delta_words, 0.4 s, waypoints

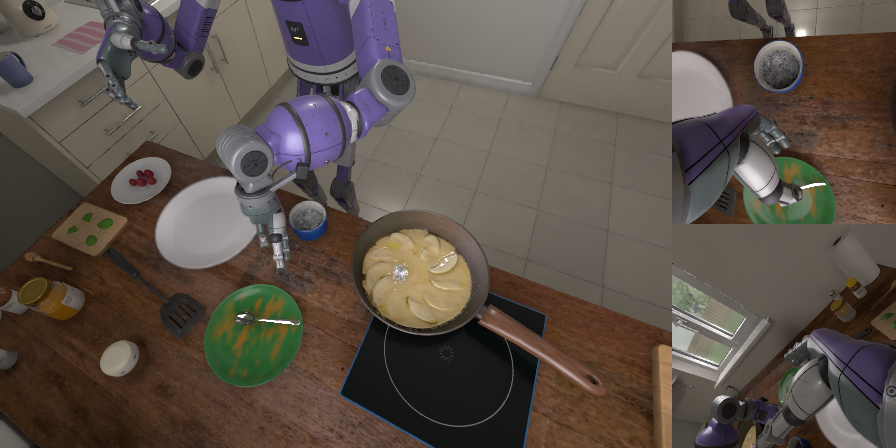R -393 313 553, 81 11 -58, -59 26 -76, 96, tips 15 -12 123, 21 106 124, 4 106 125, -13 107 122. L -154 537 263, 10 66 -75, 20 -75 -63, 52, tips 15 -14 125, 24 -81 126, 6 -81 125, -10 -40 66. Camera 1508, -8 85 53, 100 9 0

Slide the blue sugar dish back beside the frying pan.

R right 0 L left 13 up 18 away 40 tipnear 5 ccw 21 tipleft 13 open 44t501526498i500475498m500475500r500500500
